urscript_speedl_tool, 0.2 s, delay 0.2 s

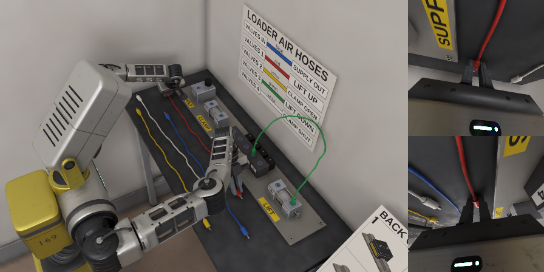R 109 1071 747, 23 87 -44, 88 0 47, 14. L -170 1071 1275, -23 87 44, -88 0 -47, 14. Base. Camera 1947, 0 73 69, 100 1 0

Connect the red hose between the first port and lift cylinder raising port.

speedl(in_tool([-0.078, -0.002, -0.101, -0.08, 0.25, 0.22]), a=5) # right
rq_move(254) # right
speedl(in_tool([-0.019, -0.001, -0.132, 0.05, 0.25, -0.19]), a=5) # left
rq_move(255) # left
set_base([0.000, 0.000, 0.00])
